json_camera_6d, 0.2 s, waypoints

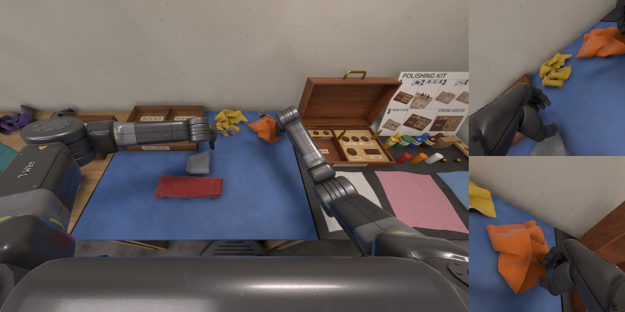R 222 -122 797, 1 55 84, 34 -79 51, 23, tips 14 27 124, 22 65 126, 4 65 125, -12 67 122, -28 65 109. L -93 -61 691, 0 54 84, 0 84 -54, 39, tips 15 -19 125, 21 -74 126, 4 -74 126, -13 -74 121, -27 -77 109. Base. Head 0 54. Camera 624, 0 -58 -82
{"right": {"position": [0.222, -0.122, 0.797], "rotation": [-0.941, -0.276, 0.197, 0.339, -0.789, 0.512], "gripper": 0.023, "thumb": [0.014, 0.027, 0.124], "index": [0.022, 0.065, 0.126], "middle": [0.004, 0.065, 0.125], "ring": [-0.012, 0.067, 0.122], "little": [-0.028, 0.065, 0.109]}, "left": {"position": [-0.093, -0.061, 0.691], "rotation": [1.000, 0.000, -0.001, -0.001, 0.843, -0.538], "gripper": 0.039, "thumb": [0.015, -0.019, 0.125], "index": [0.021, -0.074, 0.126], "middle": [0.004, -0.074, 0.126], "ring": [-0.013, -0.074, 0.121], "little": [-0.027, -0.077, 0.109]}, "base": [0.000, 0.000, 0.000], "head": [0.000, 0.951]}

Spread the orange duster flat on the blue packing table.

{"right": {"position": [0.221, -0.118, 0.805], "rotation": [-0.957, -0.236, 0.169, 0.290, -0.802, 0.523], "gripper": 0.027, "thumb": [0.015, 0.026, 0.125], "index": [0.021, 0.068, 0.126], "middle": [0.004, 0.068, 0.126], "ring": [-0.012, 0.069, 0.122], "little": [-0.027, 0.071, 0.109]}, "left": {"position": [-0.093, -0.060, 0.690], "rotation": [1.000, 0.001, 0.000, -0.001, 0.843, -0.537], "gripper": 0.039, "thumb": [0.015, -0.020, 0.125], "index": [0.021, -0.074, 0.126], "middle": [0.004, -0.074, 0.126], "ring": [-0.013, -0.074, 0.121], "little": [-0.027, -0.077, 0.109]}, "base": [0.000, 0.000, 0.000], "head": [0.000, 0.950]}
